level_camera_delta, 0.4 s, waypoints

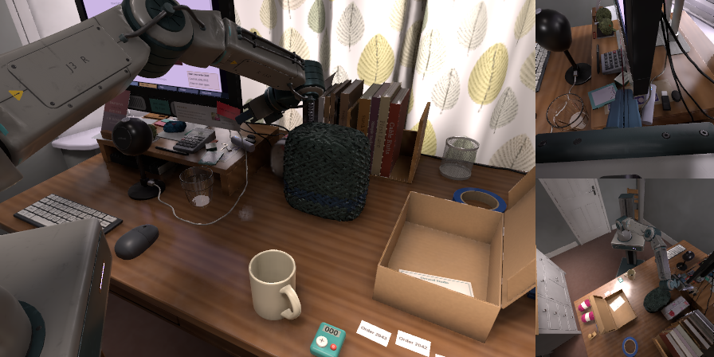R -82 326 846, -71 53 47, 55 0 83, 0. Camera 524, -2 52 86, 100 4 0

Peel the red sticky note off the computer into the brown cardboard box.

R482492456498533498500
